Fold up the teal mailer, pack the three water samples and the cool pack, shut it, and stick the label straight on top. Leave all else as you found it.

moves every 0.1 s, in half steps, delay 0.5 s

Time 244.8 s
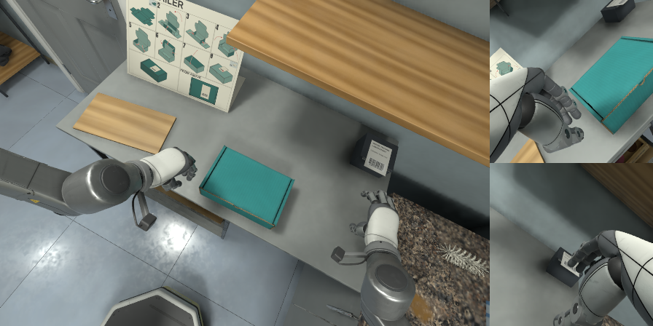C566 R600647282519590539541456580075t511505634i525596635m507596635r489597631e582577161 L478645299506600507434509425013t516464634i525435635m506435635r488434632e388541277

hold
hold
R497496500 L496498499
hold
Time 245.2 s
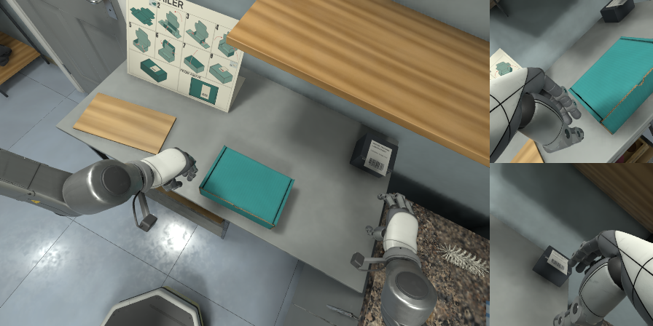C566 R608647281521589541540454579075t511505634i525596635m507596635r489597631e583581157 L478645299506600507434509425013t516464634i525435635m506435635r488434632e388541277

hold
hold
L497498497
hold
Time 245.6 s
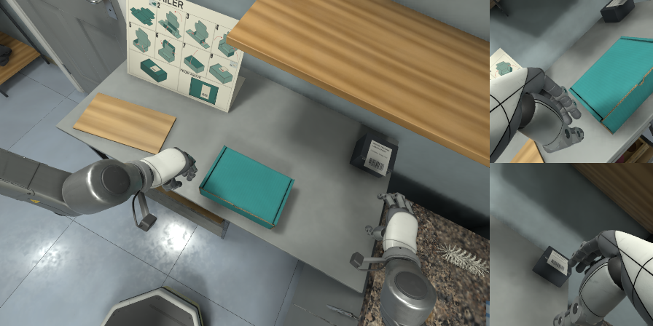C566 R608646281521589542540453579075t511505634i525596635m507596635r489597631e583582157 L478645299506600507434509425013t516464634i525435635m506435635r488434632e389541277

B505497501
B516491502
B527485503
B535481503
B540478504
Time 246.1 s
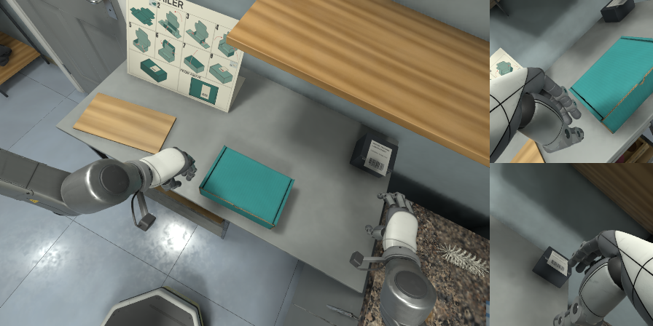C566 R608646281521588542540453579075t511505634i525596635m507596635r489597631e583581158 L478645299506600507434509425013t516464634i525435635m506435635r488434632e388541277

B540478505
B536480504
L491492492500500500500 B529484503
L489494494 B519490502
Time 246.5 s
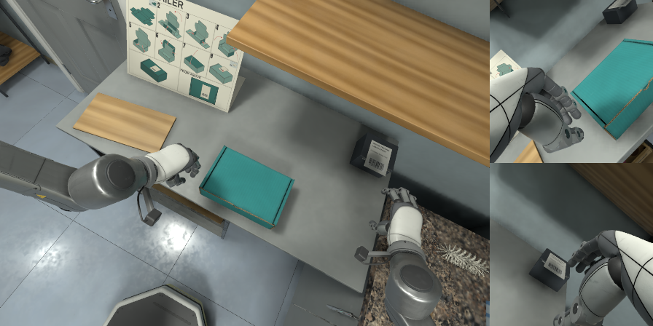C566 R610645284521588542539453579075t511505634i525596635m507596635r489597631e589582163 L480644302507600507434510425013t516464634i525435635m506435635r488434632e394541281

hold
hold
hold
hold
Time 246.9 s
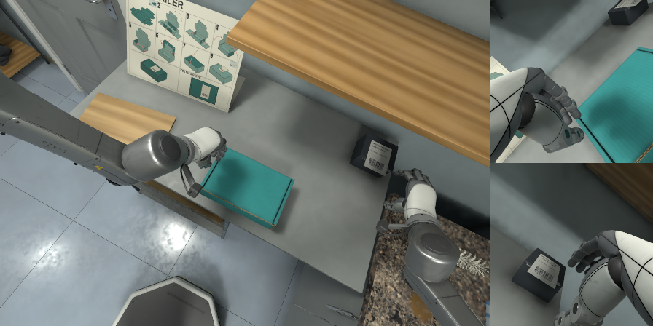C566 R628647300520589542539454580075t511505634i525596635m507596635r489597631e604581175 L498645316506600507435509424013t516464634i525435635m506435635r488434632e408541291

hold
hold
R497498500
hold
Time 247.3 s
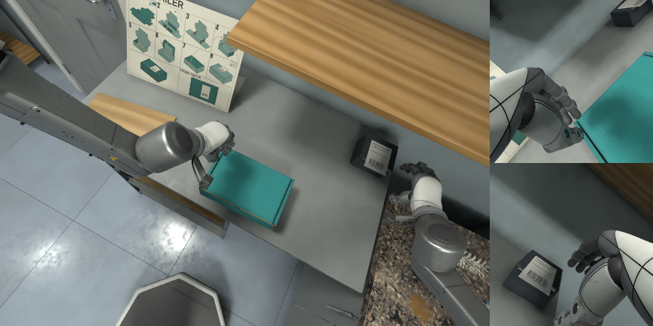C566 R631647303520589542538454580075t511505634i525596635m507596635r489597631e609581179 L501645319505600506436508424013t516464634i525435635m506435635r488434632e411540294

hold
hold
R491514505508500496500i500498500m500498500r500498500
R483532512518502491500t501503500i500495500m500494500r500494500
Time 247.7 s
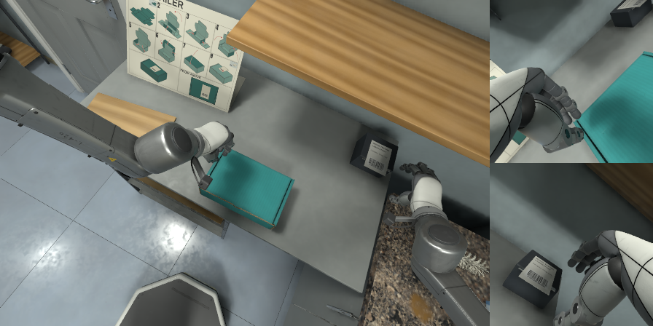C566 R631647303520589542538454580075t511505634i525596635m507596635r489597631e609582179 L501645319505600506436508424013t516464634i525435635m506435635r488434632e412540294

R479540513522502489500t501507500i500492500m500491500r500491500
R477538512522502489500t502509500i500490500m500490500r500490500
R477538512520502491500t502510500i500489500m500489500r500490500
R481536513520502491500t502509500i500489500m500489500r500489500e490568515
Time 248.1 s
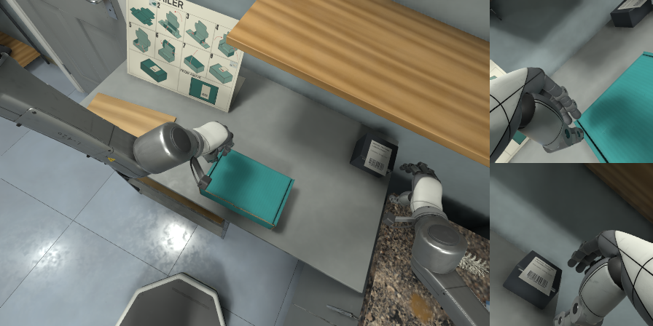C566 R631646303520588542538453580075t511505634i525596635m507596635r489597631e609581179 L500645318506600507436509424013t516464634i525435635m506435635r488434632e412540294

R486532514518500491500t502510500i500489500m500490500r500490500
R490526515514500493500t502510500i500495500m500495500r500495500
R496520515509500495500t500500499i500499500m500499500r500497500
R500516516508500496500t500508498i500494498m500496499
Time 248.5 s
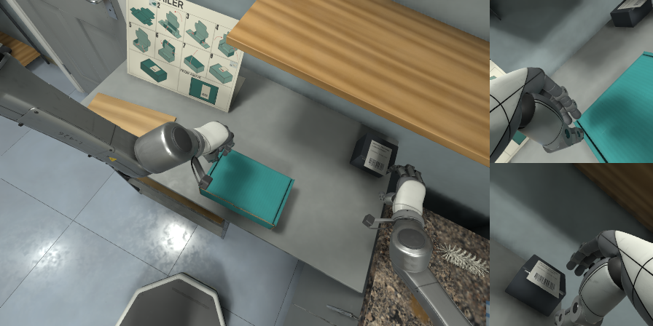C566 R627653306527580553536441572060t512511634i525588635m506587635r489588631e609596179 L501645319506600506436509424013t516464634i525435635m506435635r488434632e412540294

R503512515t500501500i500498500m500499500
R506510515504500498500t500503500m500499500
R506510515t500503500i500499500m500499500
R504510514503500497500t501513497i499492498m500496499
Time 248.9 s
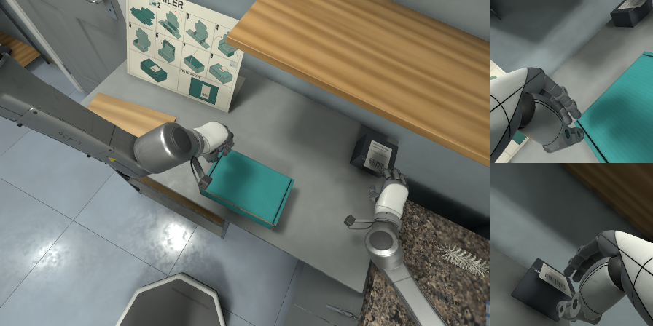C566 R625660310532572562532430564036t514524634i525575636m506575635r489576631e607609182 L501645318506600506436509424013t516464634i525435635m506435635r488434632e412540294

R501504508t500500501i500501500m500500501
Rm500502501
R496496499
hold
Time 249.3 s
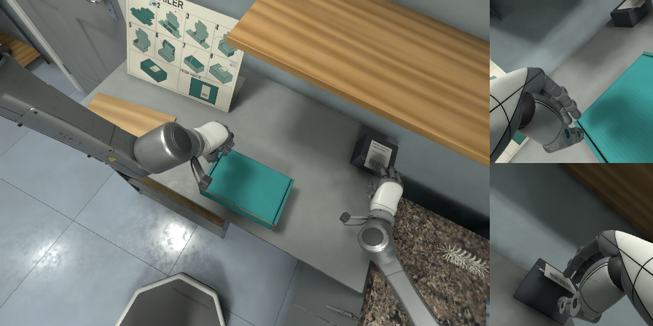C566 R626664314533568565531427561030t515527634i525573635m506574635r489575631e605614185 L501645318506600506436509424013t516464634i525435635m506435635r488434632e412540294

R497498500t500502500i500499500m500497500r500498500
R504498511t501506500i500496500m500494500r500495500
R508496522t501506500e489502529
R511496527t501505500i500496500m500494500r500495500
